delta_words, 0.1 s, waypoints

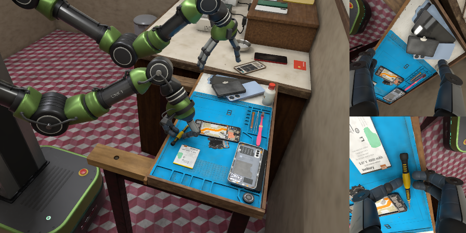R 28 618 636, 0 100 0, -86 0 51, 17, tips 0 -17 129, 12 17 130, -12 16 131. L 171 471 874, 0 100 0, 95 0 30, 126, tips 0 75 145, 12 -74 147, -12 -74 147. Camera 621, 1 64 77, 100 -2 0

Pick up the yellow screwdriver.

R down 2 close 2t500502500i500497500m500497499 L down 1 near 1 ccw 1
